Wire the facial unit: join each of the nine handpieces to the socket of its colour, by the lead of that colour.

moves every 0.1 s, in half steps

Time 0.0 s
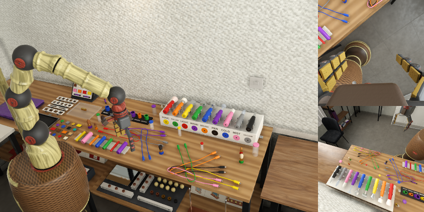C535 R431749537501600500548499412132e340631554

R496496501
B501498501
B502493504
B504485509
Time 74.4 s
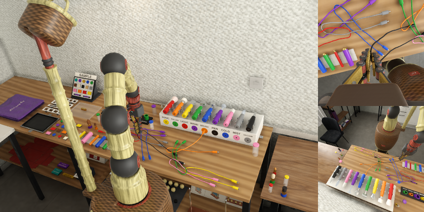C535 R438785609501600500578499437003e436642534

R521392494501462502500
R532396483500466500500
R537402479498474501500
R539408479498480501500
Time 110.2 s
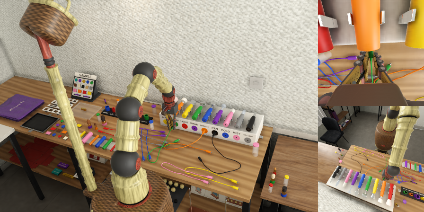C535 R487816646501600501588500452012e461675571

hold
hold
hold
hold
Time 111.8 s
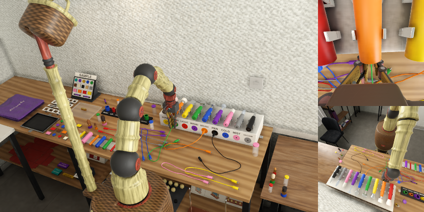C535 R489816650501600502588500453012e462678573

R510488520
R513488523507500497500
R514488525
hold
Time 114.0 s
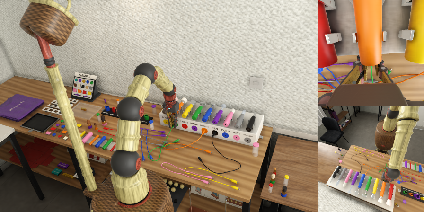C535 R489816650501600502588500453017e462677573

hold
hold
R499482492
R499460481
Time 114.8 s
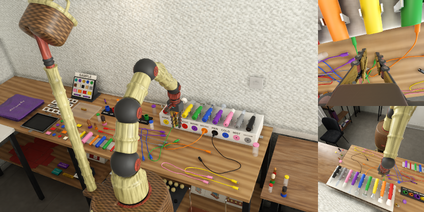C535 R496805636501600502580501440022e465666562

R572478415498574501500
R567478423498580501500
R562480427496580501500
R560480428498580501500
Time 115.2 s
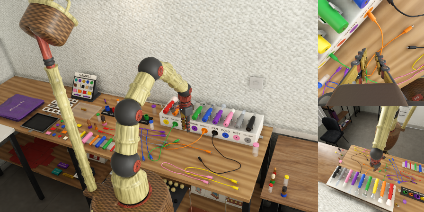C535 R511800618500600501529501404022e471660552

R562480427498580501500
R564478426498580501500
R569478422498576501500
R569478418496572500500
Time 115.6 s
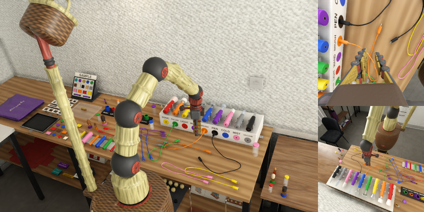C535 R525797602500600501473501404022e476657543

R558480428496556500500
R545484449497536499500
R523492472499518498500
R508496488
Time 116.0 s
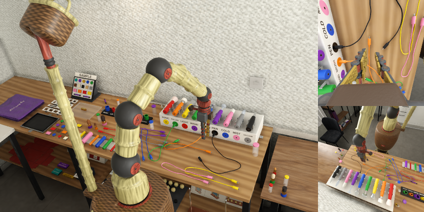C535 R533795593500600500451500413022e480655537

hold
hold
hold
R500512500500502500500
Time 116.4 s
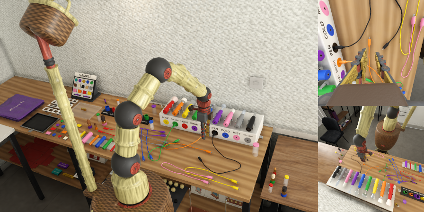C535 R533795593500600500451500413022e480655537

R503534501500504500500
R507560502500508500500
R510576505500510500500
R508580503500508500500
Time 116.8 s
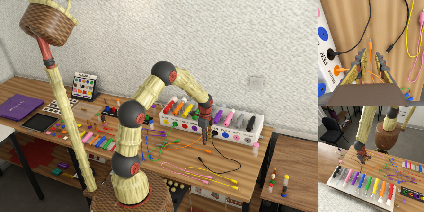C535 R535808594499600499446499416022e484661542

R504576500502504499500
R501562497
R499550496
R499536498
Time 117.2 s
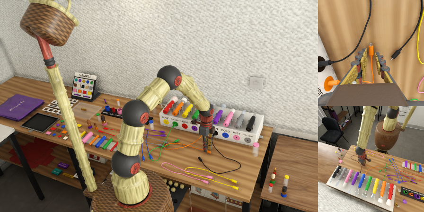C535 R536822594500600500445500416022e489670547

R497524499
R497510499
hold
R499496498
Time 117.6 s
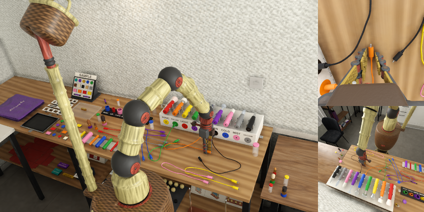C535 R535824594500600500445500416022e491672548

R499496498500500500478
hold
hold
hold
hold
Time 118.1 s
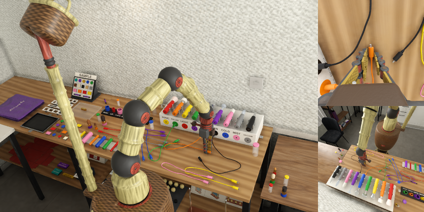C535 R536824594500600500445500416015e491672548

hold
hold
hold
hold
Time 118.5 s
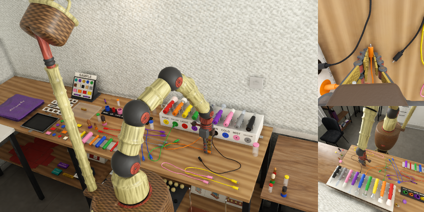C535 R536824594500600500445500416012e491672548

hold
R497474499
R496446501
R493406505500492500500
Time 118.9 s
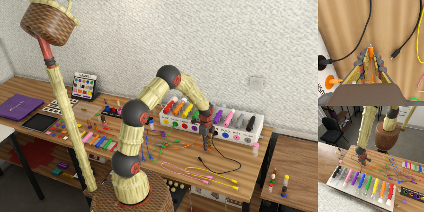C535 R535817594500600500446500416012e489669546

R489382504500482500500
R486364508500470500500
R484360508500460500500
R483360511499454503500
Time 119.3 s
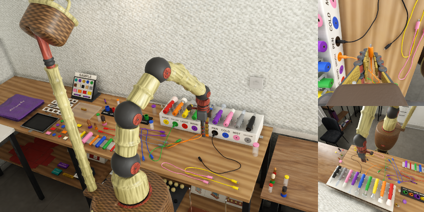C535 R532790596501600501467501406012e479654538

R483360511499450503500
R481360512498444501500
R477362513500440500500
R463368521500440500500
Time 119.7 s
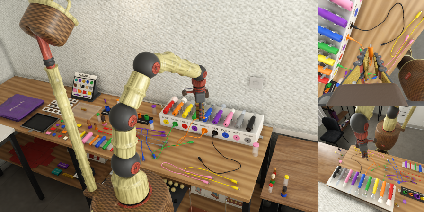C535 R528762599501600501506501400012e469643529

R445380530499438503500
R418416544498438501500
R395460557500438500500
R386508561500438500500
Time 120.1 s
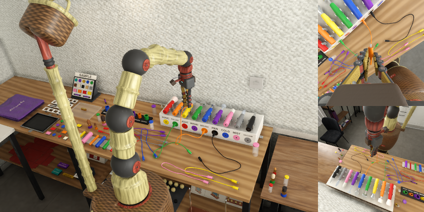C535 R510748609502600501548500413012e459638526

R389542562501440502500
R400568564501446502500
R414580565501450502500
R434594568501454502500
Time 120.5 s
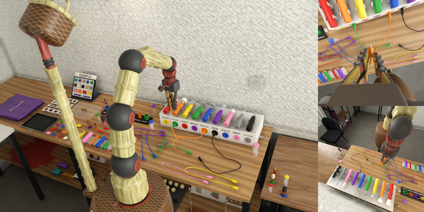C535 R490762623501600500578499437012e454642536

R452604570503460501500
R471610569503470501500
R486606565503482501500
R497592559503492501500
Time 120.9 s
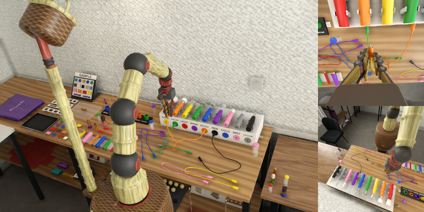C535 R485784638501600500588499453012e456654554

R504574550
R508552538
R510532526
R507514512
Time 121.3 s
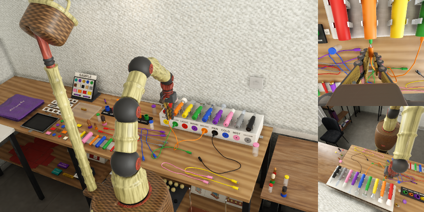C535 R487795646501600500588500453012e459664564

hold
hold
hold
hold
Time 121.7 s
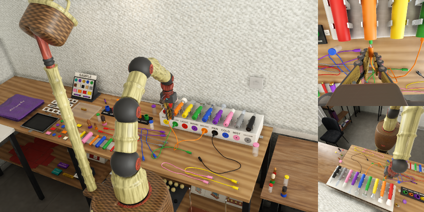C535 R487795646501600501588500453012e459664564

hold
R502498499
hold
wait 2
R504494499
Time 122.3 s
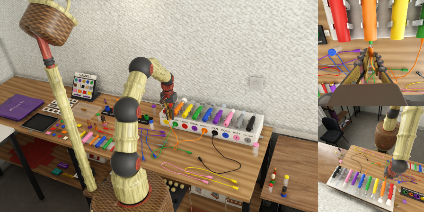C535 R487795646501600501588500453012e459665564

R505494502
R507494506
R505496507
R505496507
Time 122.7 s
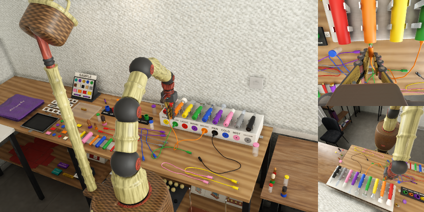C535 R488795647501600501588500453012e460665565

R505496507502500499500
R507494506
R507494506
R508492510504500499500
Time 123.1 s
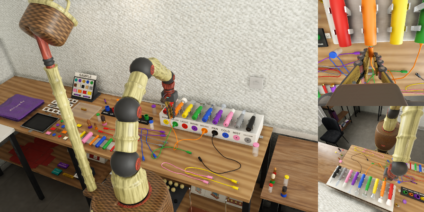C535 R489795649500600500588500453012e460666566

R509492512
R509490512
R510490515506500498500
R510488515
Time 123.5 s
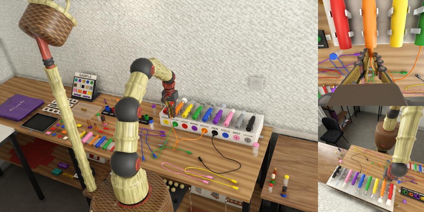C535 R489795650501600501588500453012e460667567

R511488517
R512488519507500497500
hold
hold
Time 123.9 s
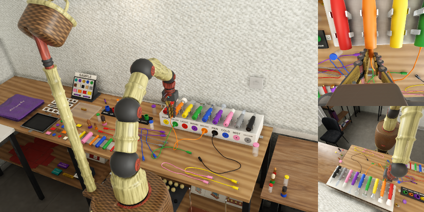C535 R489795650501600501589500453013e461668568

hold
R503490503504500499500
R496494491502500499500
R496494489
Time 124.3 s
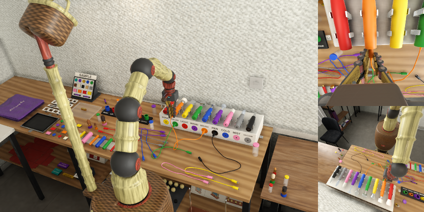C535 R490795651501600502589500453012e461667567

R496494489500500500500
hold
hold
R500494494500500500500
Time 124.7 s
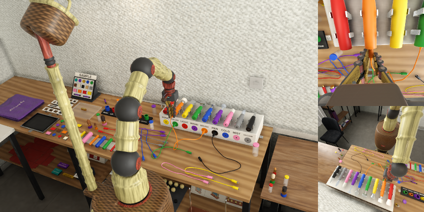C535 R490795651501600502588500453012e460666566

hold
hold
hold
R498494494500500500510
hold
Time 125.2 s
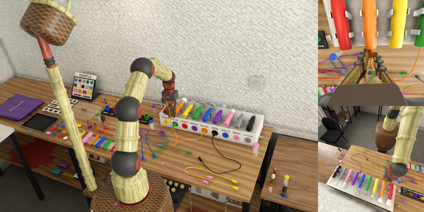C535 R490795651501600502588500453012e460667566

hold
hold
hold
hold
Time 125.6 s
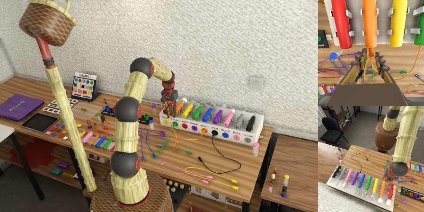C535 R489795650501600502589500453023e460667566

hold
R498484488
R488468475500502500500
R471462453500510500500
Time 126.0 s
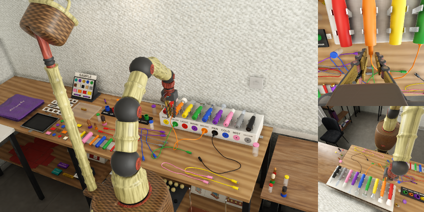C535 R488792648501600501588500453023e459664564

R455468434498522501500
R452478431499544503500
R458488441499562503500
R467496453498572501500
